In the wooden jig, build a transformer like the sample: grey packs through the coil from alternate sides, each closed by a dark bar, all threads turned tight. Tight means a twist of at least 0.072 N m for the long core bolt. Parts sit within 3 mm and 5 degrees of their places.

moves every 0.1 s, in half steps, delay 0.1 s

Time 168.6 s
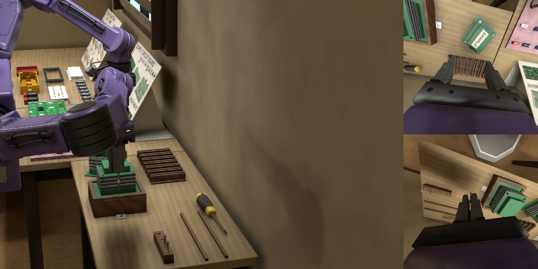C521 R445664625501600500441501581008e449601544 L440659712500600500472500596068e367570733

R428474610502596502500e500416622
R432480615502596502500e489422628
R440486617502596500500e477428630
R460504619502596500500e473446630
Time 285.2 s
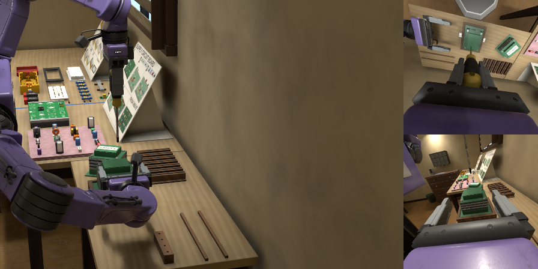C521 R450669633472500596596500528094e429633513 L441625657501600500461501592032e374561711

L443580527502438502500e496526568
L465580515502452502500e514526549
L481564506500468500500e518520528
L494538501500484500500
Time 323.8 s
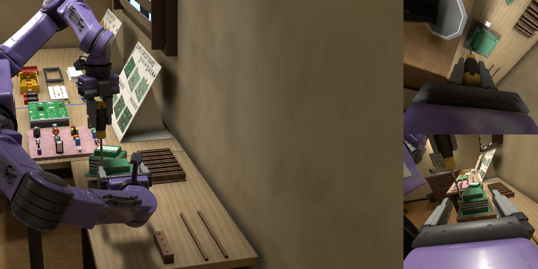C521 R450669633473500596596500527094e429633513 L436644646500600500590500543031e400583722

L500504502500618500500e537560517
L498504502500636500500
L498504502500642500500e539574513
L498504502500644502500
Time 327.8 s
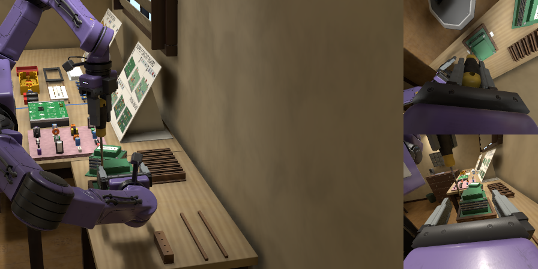C521 R450669633472500596596500528094e429633513 L436643646500600500535500594031e385565709

L502500502500358500500e471476465
L502504500500366500500e475480468
L502510500500406500500
L500512500
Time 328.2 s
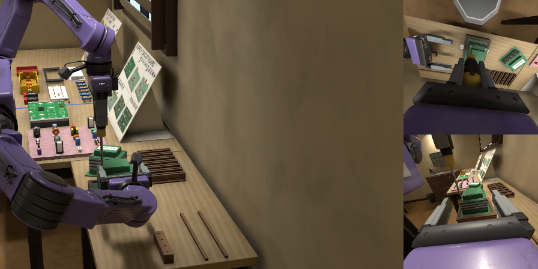C521 R450669633472500596596500528094e429633513 L436643646500600500458500591031e380561702

L498510500
L498506502500502500500
L498504502500522500500
L500504502500550500500
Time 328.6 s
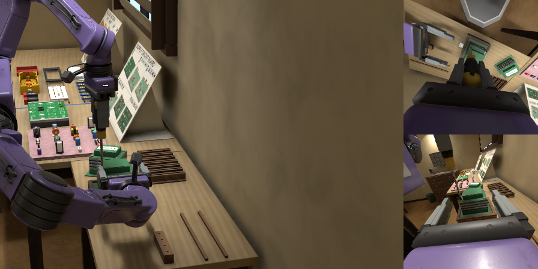C521 R450669633473500596596500527094e429633513 L436644646500600500455501590031e380561702

L500504502502586500500
L500504502502614500500e546536550
L500504502502630500500
L500504502502636502500e555552555
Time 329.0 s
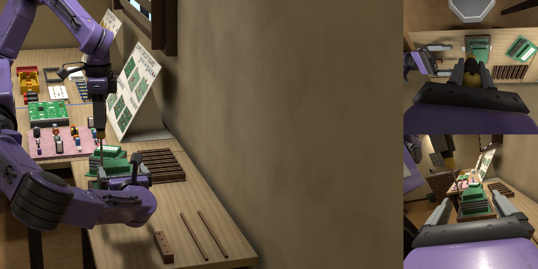C521 R450669633473500596596500527094e429633513 L436644646501600500514500599031e386566710

L500504502500638502500
L500504502500638502500e552560547
L500504504500638500500
L500504504500638500500e547562538
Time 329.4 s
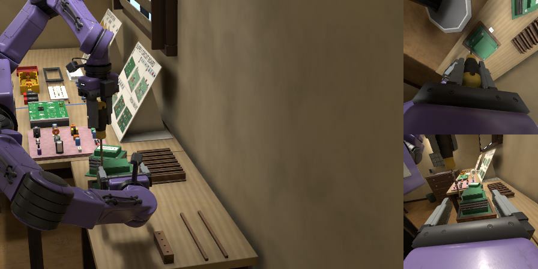C521 R450669633473500596596500527094e429633513 L436644646500600500576500565031e392573716

L500504502500638500500
L500504502502638500500e546566528
L500504502500638500500
L500504502500638500500e540570522
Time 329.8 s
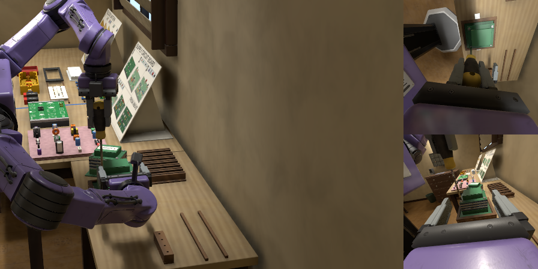C521 R450669633473500596596500527094e429633513 L435644646500600500598500479031e402586723

L500504504500638500500
L500504504500638500500e537572513
L500504504500640500500
L502504502500640502500e534574505
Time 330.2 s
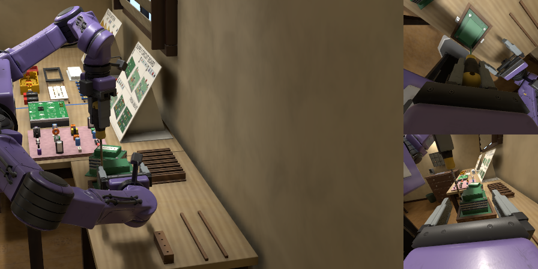C521 R450669633473500596596500527094e429633513 L435644646501600500559500419031e406594725

L502504502500638502500
L502504502500638502500e531574495
L500504502500638500500
L500504502500638500500e525574492
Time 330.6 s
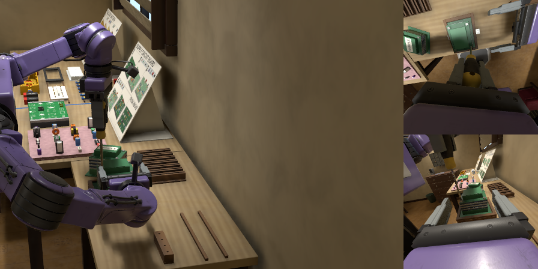C521 R450669633473500596596500527094e429633513 L436644646500600500470500405031e413609725

L500504502500638500500
L502504502500630500500
L502504502500592500500e509532493
L502504500500548500500
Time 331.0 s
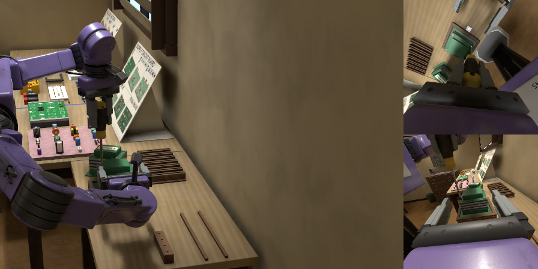C521 R450669633473500596596500527094e429633513 L436644646500600500413501451031e416618723

hold
hold
hold
L500496502
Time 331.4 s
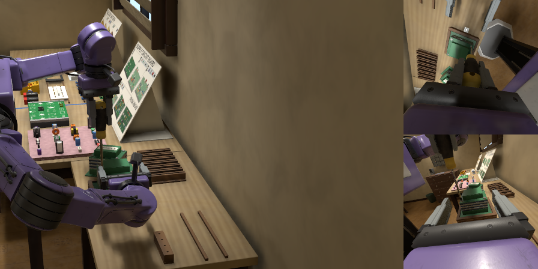C521 R450669633472500596596500528094e429633513 L436644646500600501410501457031e416618723

L500488502500494500500
L500486502500454500500
L500490500500408500500
L500496500498374500500e477438516
